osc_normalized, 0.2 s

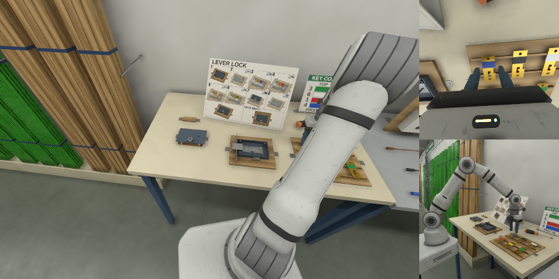R 430 -388 935, 0 0 -100, -28 -96 0, 42. Base. Camera 1 137 1506, 66 -11 -75, -16 -99 0

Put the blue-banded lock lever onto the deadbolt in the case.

[0.006, 0.005, -0.041, 0.000, 0.000, 0.000, 0.24, 0.000, 0.000, 0.000]
